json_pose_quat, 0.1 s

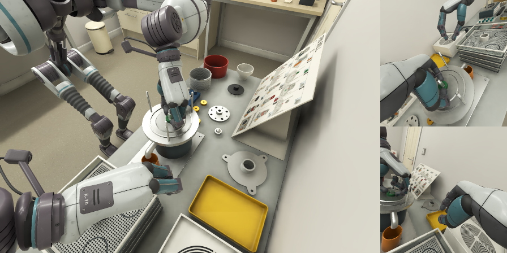R 857 -357 180, 15 46 -87, 69 58 43, 15, tips 21 40 153, 30 75 154, 6 75 154. L 749 -159 133, -6 -11 -99, -86 51 -1, 14, tips 24 -33 133, 26 -79 136, 9 -56 78. Base. Camera 978 -442 540, -31 55 -77, 86 50 1
{"right": {"position": [0.857, -0.357, 0.180], "rotation": [0.023, -0.382, -0.889, -0.249], "gripper": 0.015, "thumb": [0.021, 0.040, 0.153], "index": [0.030, 0.075, 0.154], "middle": [0.006, 0.075, 0.154]}, "left": {"position": [0.749, -0.159, 0.133], "rotation": [0.052, 0.493, -0.868, 0.034], "gripper": 0.014, "thumb": [0.024, -0.033, 0.133], "index": [0.026, -0.079, 0.136], "middle": [0.009, -0.056, 0.078]}, "base": [0.000, 0.000, 0.000]}

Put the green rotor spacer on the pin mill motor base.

{"right": {"thumb": [0.022, 0.040, 0.153], "index": [0.030, 0.076, 0.154], "middle": [0.006, 0.076, 0.154]}, "left": {"rotation": [0.052, 0.489, -0.870, 0.034], "gripper": 0.017, "thumb": [0.024, -0.030, 0.133], "index": [0.026, -0.081, 0.136]}}
